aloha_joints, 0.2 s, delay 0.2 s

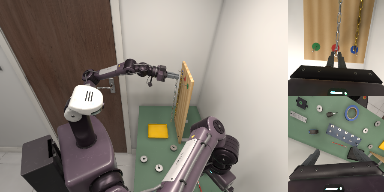R joints -3 144 21 105 -84 56 121, 400 -332 342, 0 0 -100, 0 100 0, 110. L joints 127 64 -98 106 -34 -1 112, 635 171 477, 84 -50 -21, 51 86 0, 11. Torso joints 647. Base. Camera 62 -454 948, 39 70 -60, 87 -49 0
[2.222, 1.118, -1.718, 1.845, -0.598, -0.014, 1.954, 0.10, -0.054, 2.518, 0.372, 1.837, -1.465, 0.969, 2.113, 1.00, 0.647, 0.000, 0.000, 0.000]

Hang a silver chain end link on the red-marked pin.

[2.223, 1.112, -1.716, 1.841, -0.600, -0.015, 1.957, 0.00, -0.054, 2.518, 0.372, 1.837, -1.465, 0.969, 2.112, 1.00, 0.647, 0.000, 0.000, 0.000]
